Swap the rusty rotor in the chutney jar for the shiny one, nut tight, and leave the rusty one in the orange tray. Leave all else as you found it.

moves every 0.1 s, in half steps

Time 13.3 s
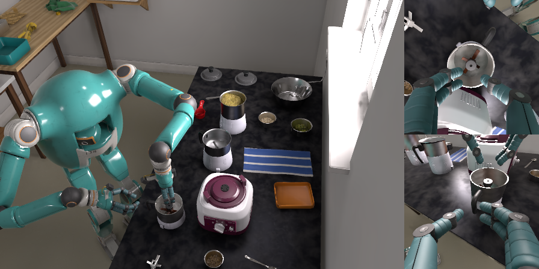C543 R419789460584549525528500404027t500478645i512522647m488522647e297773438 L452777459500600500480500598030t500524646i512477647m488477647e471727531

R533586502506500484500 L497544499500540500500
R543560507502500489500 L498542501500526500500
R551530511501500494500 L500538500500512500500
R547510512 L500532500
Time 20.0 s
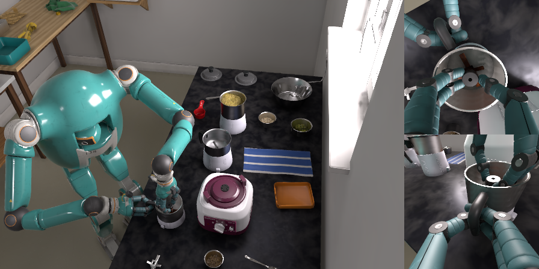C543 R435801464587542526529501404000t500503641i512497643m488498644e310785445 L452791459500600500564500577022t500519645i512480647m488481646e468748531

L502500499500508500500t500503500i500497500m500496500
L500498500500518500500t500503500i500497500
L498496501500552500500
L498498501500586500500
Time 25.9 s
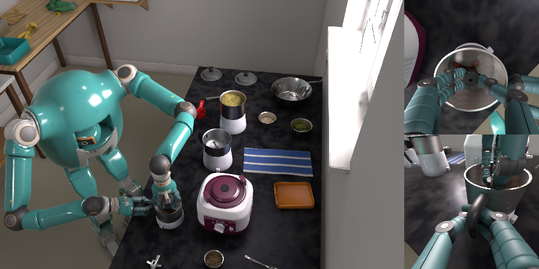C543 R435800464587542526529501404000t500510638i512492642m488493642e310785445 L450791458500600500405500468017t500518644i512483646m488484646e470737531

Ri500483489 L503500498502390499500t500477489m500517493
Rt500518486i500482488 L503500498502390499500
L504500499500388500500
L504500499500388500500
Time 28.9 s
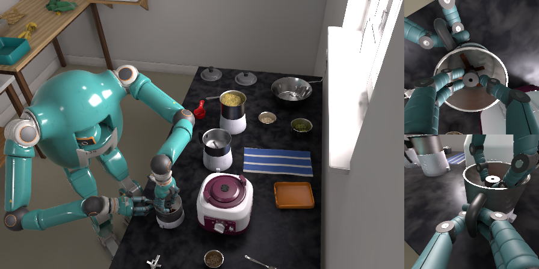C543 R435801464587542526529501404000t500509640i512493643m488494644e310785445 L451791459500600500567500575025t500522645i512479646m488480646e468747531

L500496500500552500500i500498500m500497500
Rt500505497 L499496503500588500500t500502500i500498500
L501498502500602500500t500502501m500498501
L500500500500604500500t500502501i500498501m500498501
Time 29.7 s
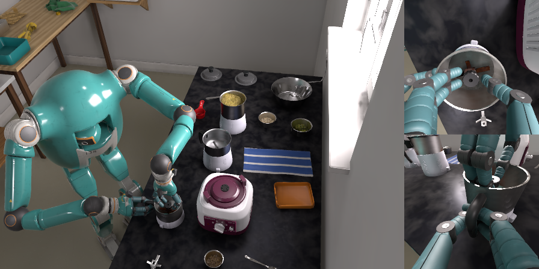C543 R435801464587542526529501404000t500509640i512493643m488494644e310785445 L451791459500600500583500445032t500525646i512476647m488476647e470741531

L499500498498606501500
L499500498500606500500
L499500498500606500500
L500500500500606500500
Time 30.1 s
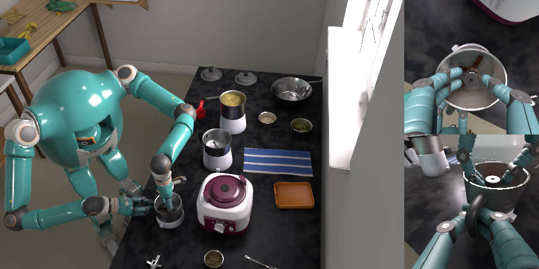C543 R435801464587542526529501404000t500509640i512493643m488494644e310785445 L451791459500600500519500402032t500525646i512476647m488476647e470739531

L498500501500606500500
L498500501498606501500
L498500501499606503500
L498500501500606500500
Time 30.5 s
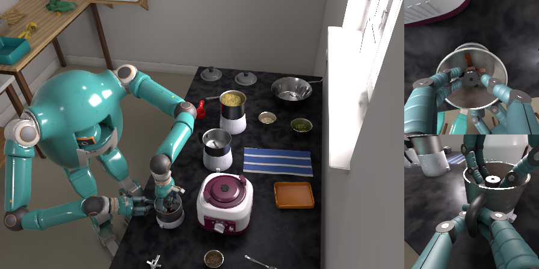C543 R435801464587542526529501404000t500509640i512493643m488494644e310785445 L451791459500600500443500418031t500525646i512476647m488477647e471737531

L500500500500606500500
L501500502500608500500
L501500502498606501500
L501500502498606501500
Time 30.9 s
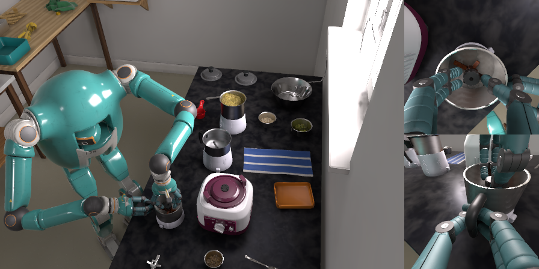C543 R435801464587542526529501404000t500509640i512493643m488494644e310785445 L451790459500600500401500483031t500525646i512476647m488477647e471735531

L501500502500608500500
L501500502501606502500m500498500
L500500500501606502500
L500500500498606501500
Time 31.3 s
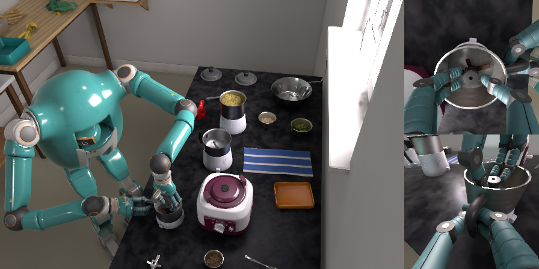C543 R435800464587542526529501404000t500509640i512493643m488494644e310785445 L451791459500600500419500559032t500525646i512476647m488476646e471734531

L500500500498606501500
L501500502500606500500
L501500502500606500500
L501500502500598500500m500501500
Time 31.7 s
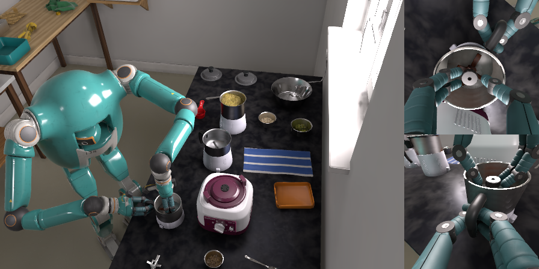C543 R435800464587542526529501404000t500509640i512493643m488494644e310785445 L451791460500600500484500599032t500525646i512476647m488475646e472733532

L502500499500562500500
L500500500500524500500
hold
L500500500
Lt500495500i500505500m500504500
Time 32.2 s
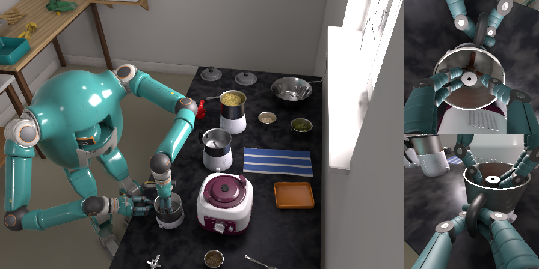C543 R435801464587542526529501404000t500509640i512493643m488494644e310785445 L451791460500600500503500600032t500525646i512476647m488476646e472733532

L499502498500498500500i500506500m500505500
L498504497t500495500i500506500
L499502498500498500500t500496500i500500499m500504500
L500502500500496500500t500493498i500506498m500504499
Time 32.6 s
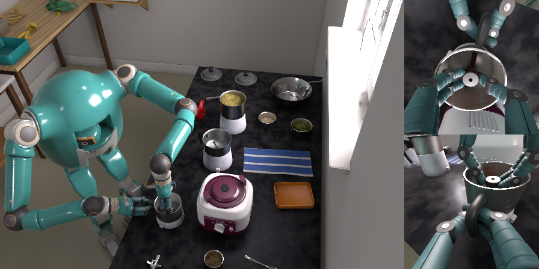C543 R435801464587542526529501404000t500509640i512493643m488494644e310785445 L451791459500600500502500600023t500520646i512480647m488481647e472733531

L500500500500494500500t500487494i500511496m500509497
L500500500500490500500t500485493i500513496m500511496
L500500500500474500500m500510496
L499500498500454500500t500485494i500513496m500511496
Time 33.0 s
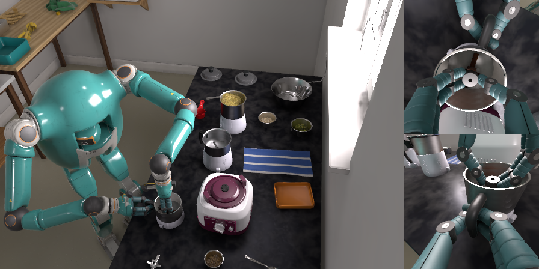C543 R435800464587542526529501404000t500509640i512493643m488494644e310785445 L451791459500600500492500600019t500518645i512482646m488482646e472733532

L499500498500426500500
L499500498500402500500t500484493m500512496
L499500498500390500500e497512499
L499500498500388500500
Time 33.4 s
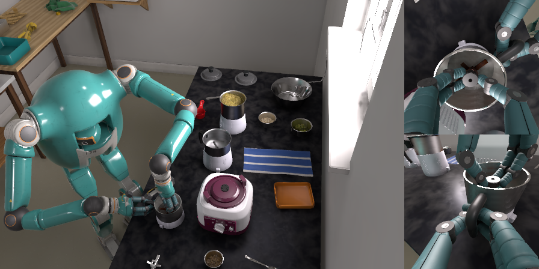C543 R435800464587542526529501404000t500509640i512493643m488494644e310785445 L450791459500600500432500573018t500518645i512482646m488483646e471734531

L499500498502388499500
L499500498502390499500
L501500497500388500500
L501500497500390500500
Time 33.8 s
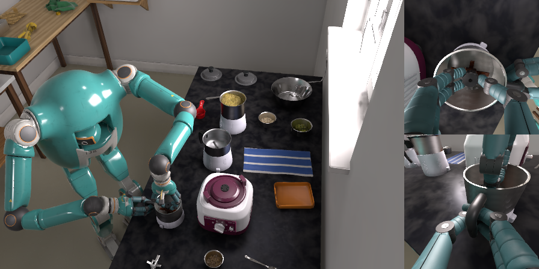C543 R435801464587542526529501404000t500509640i512493643m488494644e310785445 L450791459500600500400500498018t500518645i512482646m488482646e471736531

L502500499500390500500
L502500499502388499500
L502500499502388499500
L502500499500388500500
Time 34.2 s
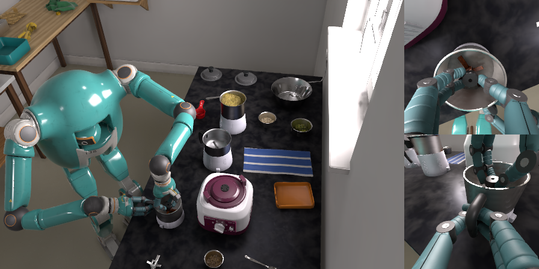C543 R435801464587542526529501404000t500509640i512493643m488494644e310785445 L450791458500600500434500425018t500518645i512482646m488482646e470737531

L502500499499390498500
L502500499502390499500
L500500500500388500500e497516499
L500500500500390500500t500483493i500514495m500513495
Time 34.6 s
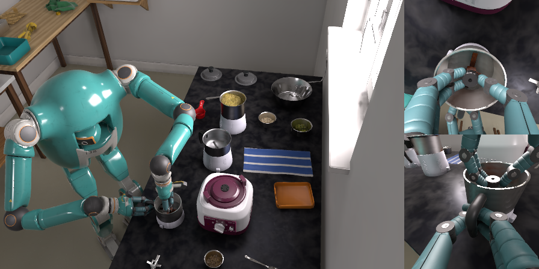C543 R435801464587542526529501404000t500509640i512493643m488494644e310785445 L451791458500600500510500400018t500518645i512482646m488482646e470739531

L501500502500388500500
L501500502502390499500t500481492i500515494m500514495
L501500502502390499500
L500500500500388500500
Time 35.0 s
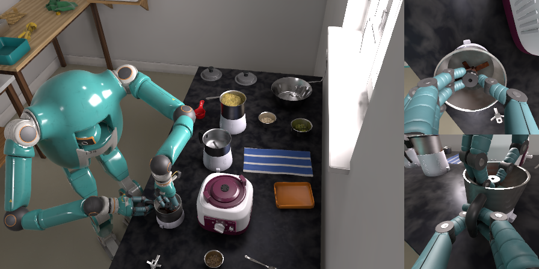C543 R435801464587542526529501404000t500509640i512493643m488494644e310785445 L451791459500600500580500440018t500518645i512483646m488482646e469742531

L498500501499390498500i500515495
L498500501502390499500
L498502501500390500500
L498502501500388500500
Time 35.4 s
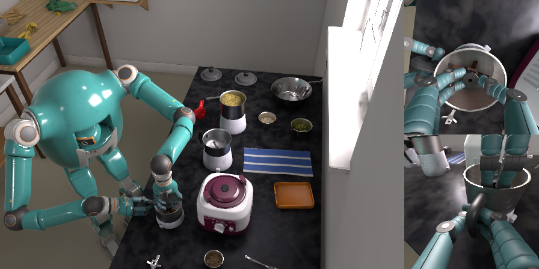C543 R435801464587542526529501404000t500509640i512493643m488494644e310785445 L451791459500600500598500519018t500518645i512483646m488483646e469744531

L498500501500390500500e493522500
L498502501502396499500t500482493i500514495m500513495
L498502501502436499500
Rt500504497i500495497m500493496 L500502500500476500500
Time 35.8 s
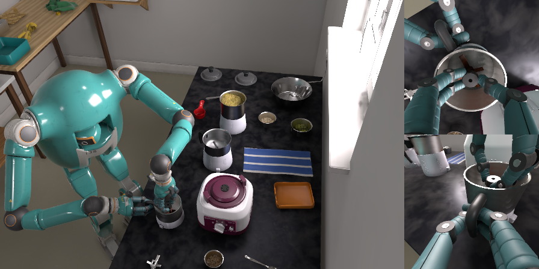C543 R435800464587542526529501404000t500509640i512493643m488494644e310785445 L451791459500600500564500577018t500518645i512483646m488483646e467748531

hold
Rt500505497 Lt500483493i500513496m500512496
Lt500487495i500510497m500509497
Lt500496499i500503499m500503499
L500502500500502500500t500501500i500499500m500499500
L500502500500504500500t500502500i500498500m500498500
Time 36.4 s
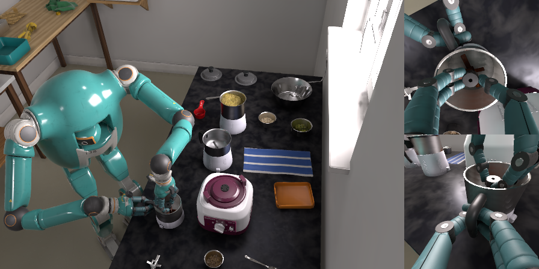C543 R435801464587542526529501404000t500509640i512493643m488494644e310785445 L451791459500600500563501578021t500519645i512482647m488482646e468748531

L500502500500506500500t500503500i500497500m500497500
L500500500500508500500t500504500i500496500m500496500
L501498502500516500500t500504500i500495500m500495500
L503496501500552500500t500503500i500497500m500497500
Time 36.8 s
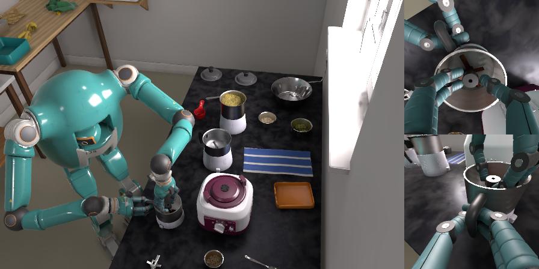C543 R435801464587542526529501404000t500509640i512493643m488494644e310785445 L451791459500600500568500573029t500524645i512477647m488477646e468747531

L502496499500586500500i500498500
L501498497500602500500m500499501
L502500499500606500500
L502500499498606501500
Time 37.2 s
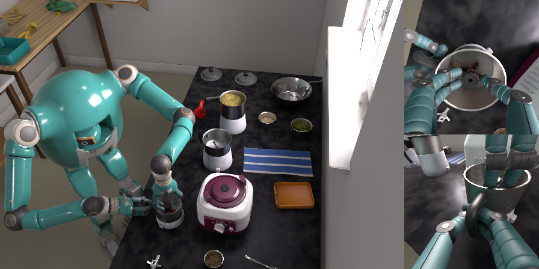C543 R435801464587542526529501404000t500509640i512493643m488494644e310785445 L451791459500600500599500511033t500525645i512476647m488475647e469744531

L500498500498606501500
L499498498500606500500
L499500498500606500500
L499500498500606500500
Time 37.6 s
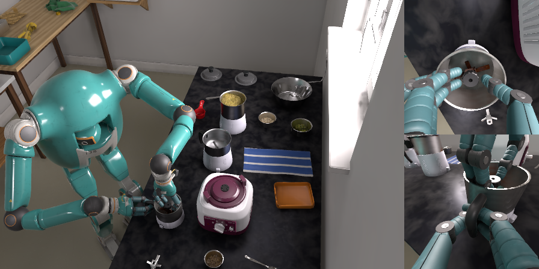C543 R435800464587542526529501404000t500509640i512493643m488494644e310785445 L451790459500600500577500437033t500525645i512476647m488475647e470741531

L499500498500606500500
L499500498500606500500
L498500501501606502500
L498500501499606503500
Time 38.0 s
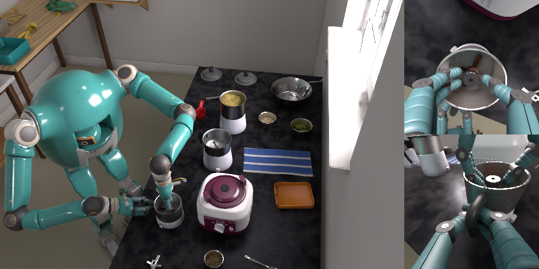C543 R435801464587542526529501404000t500509640i512493643m488494644e310785445 L451790459500600500509500400033t500525645i512476647m488475647e470739531

L500500500498608501500
L498500501498606501500
L498500501500606500500
L501500502500608500500
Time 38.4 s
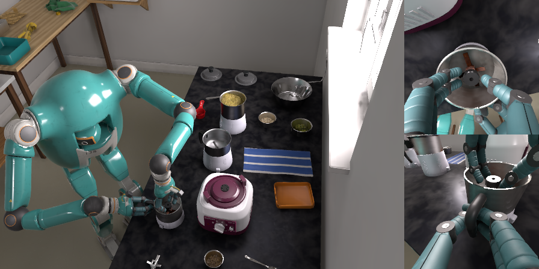C543 R435801464587542526529501404000t500509640i512493643m488494644e310785445 L450790459500600500435500424032t500525645i512476647m488476647e470737531

L501500502500606500500
L501500502498604501500
L501500502498604501500
L501500502500608500500
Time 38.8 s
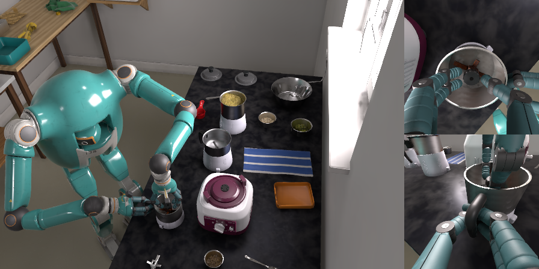C543 R435801464587542526529501404000t500509640i512493643m488494644e310785445 L450790459500600500400500493032t500525645i512476647m488477647e471735531

L500500500500608500500
L500500500501606502500m500498499
L501500502501606502500m500499500
L501500502498606501500
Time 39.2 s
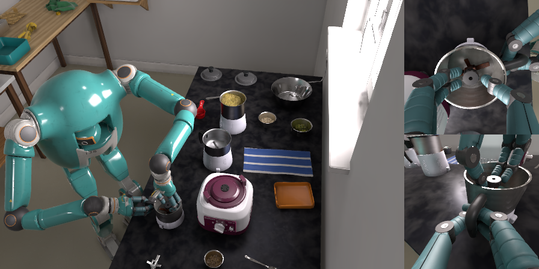C543 R435801464587542526529501404000t500509640i512493643m488494644e310785445 L451790459500600500425500566032t500525645i512476647m488476646e471734531

L500500500498606501500
L500500500500606500500
L500500500500600500500
L501500502500564500500
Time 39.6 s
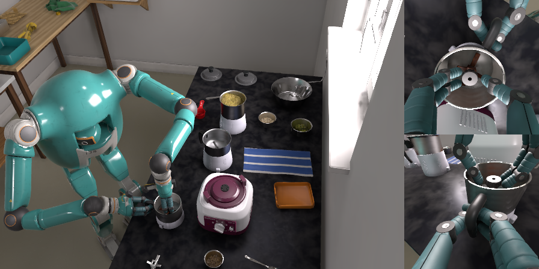C543 R435801464587542526529501404000t500509640i512493643m488494644e310785445 L451790459500600500494500600033t500525645i512476647m488475647e472733532

hold
hold
hold
L499502498t500495500i500505500m500505500
L498504497500498500500
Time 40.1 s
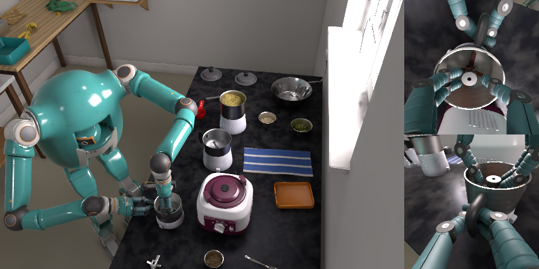C543 R435800464587542526529501404000t500509640i512493643m488494644e310785445 L451790459500600500503500600031t500524645i512477647m488476647e472733532

Lt500495500i500505500m500505500
L499500498500496500500t500498500i500502500m500502500
L500500500500494500500t500491497i500507498m500507498
L500500500500490500500t500482492i500514495m500515495
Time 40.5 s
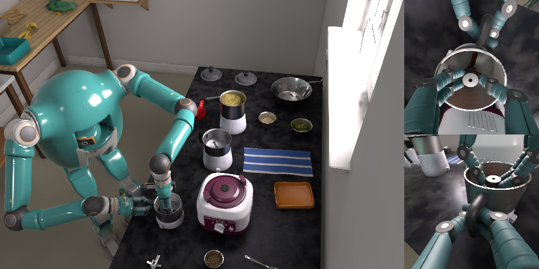C543 R435801464587542526529501404000t500509640i512493643m488494644e310785445 L451791459500600500500500600021t500519645i512481646m488481647e471733531

L500500500500474500500t500475488i500520492m500520492
L500498500500454500500t500477489i500518493m500518493
L499498498500426500500t500478490
L499498498500402500500t500479491i500516494m500516494
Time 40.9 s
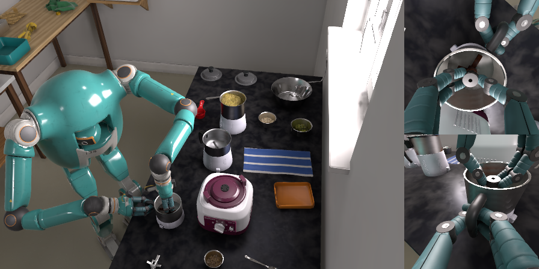C543 R435801464587542526529501404000t500509640i512493643m488494644e310785445 L450791459500600500466500594018t500517644i512483646m488483646e471733531

L499498498500390500500t500480491i500515494m500515494
L499500498502388499500t500481492i500514495
L499500498502390499500t500482492m500514495e496512498
L499500498500390500500
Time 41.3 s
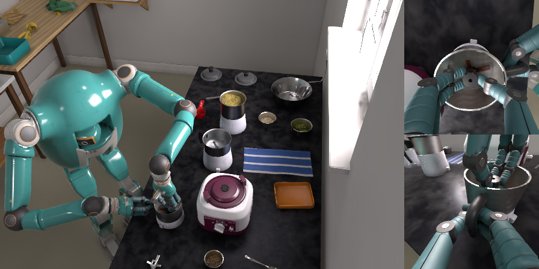C543 R435801464587542526529501404000t500509640i512493643m488494644e310785445 L450791459500600500408500539018t500518645i512483646m488483646e471735531

L501500497500388500500i500513495
L501500497500388500500
L501500497502390499500t500483493m500513495
L502500499502388499500
